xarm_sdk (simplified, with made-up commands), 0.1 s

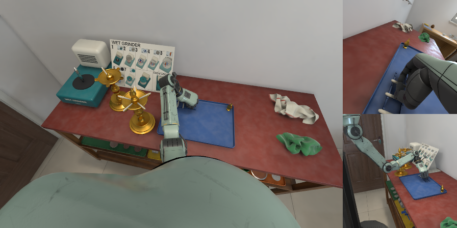R 654 203 25, 20 5 -98, 22 -97 0, 0, tips 22 45 129, 25 64 131, 8 53 86, -13 49 76. Base. Head 28 57. Camera 92 33 784, 48 26 -84, 47 -88 0
arm.set_servo_cartesian([653.7, 203.1, 25.5, -179.8, -12.0, 12.8])
arm.set_gripper_position(0)
arm.move_thumb(22.3, 44.9, 128.6)
arm.move_index(25.2, 64.3, 130.7)
arm.move_middle(8.1, 52.9, 86.1)
arm.move_ring(-13.2, 48.6, 76.2)
base.move(0.0, 0.0, 0.0)
head.move(28.1, 56.8)

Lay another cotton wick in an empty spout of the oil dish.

arm.set_servo_cartesian([653.7, 203.2, 40.3, -179.8, -12.0, 12.8])
arm.move_thumb(22.4, 48.1, 127.3)
arm.move_index(25.9, 61.3, 129.4)
arm.move_middle(8.1, 52.9, 82.1)
arm.move_ring(-13.2, 48.6, 73.2)
base.move(-0.2, 0.0, 0.0)
